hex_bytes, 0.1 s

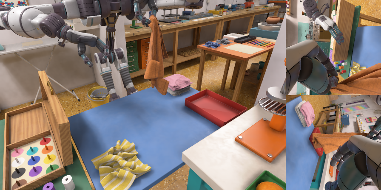R -220 269 766, 41 68 -61, 89 -14 44, 44, tips 21 26 153, 30 90 155, 6 91 155. L 24 122 826, 19 74 -65, 98 -11 16, 0, tips 21 -52 151, 27 -69 153, 5 -66 152. Base. Camera 585, -2 51 86, 100 5 0

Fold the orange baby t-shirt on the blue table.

800800800800800800A2E80080080080080080080080080080881381481C886854FFF800800800800800800800800800800800800
